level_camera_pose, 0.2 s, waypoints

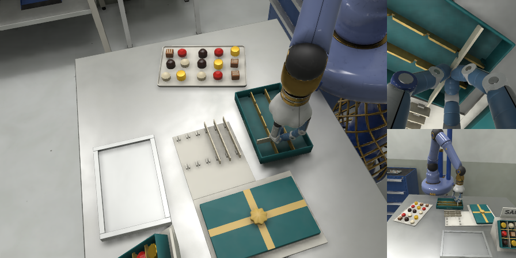R 175 714 478, -2 100 2, 23 2 -97, 0, tips 0 -9 147, 6 4 146, -6 4 146. Camera 1657, -5 82 58, 100 6 0
R544679369498600502523502403000t500500500i500500500m500500500

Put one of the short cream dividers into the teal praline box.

R544681369500600502524502403002t500514493i485491490m516490489
